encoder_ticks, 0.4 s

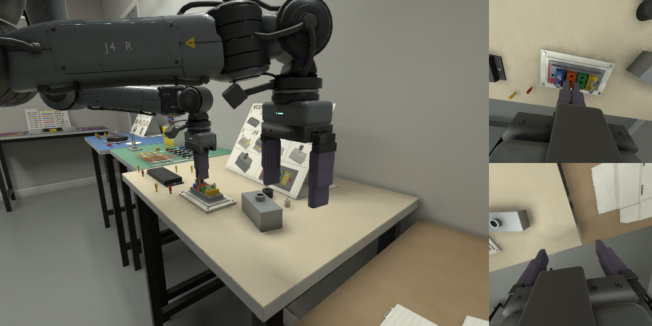R joints -21 -8 24 123 6 -101 -23, 268 -369 155, 0 0 -100, -14 -99 0, 94. L joints -3 3 -35 95 -25 -90 60, 316 11 76, 1 0 -100, 0 -100 0, 6. Torso joints 670. Base. Camera 2 -600 280, 59 77 -25, 79 -61 -2
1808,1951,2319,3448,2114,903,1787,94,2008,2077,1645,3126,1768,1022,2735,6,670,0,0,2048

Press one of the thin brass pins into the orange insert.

1808,1952,2320,3449,2114,903,1787,94,2013,2081,1638,3111,1772,1037,2738,0,670,0,0,2048
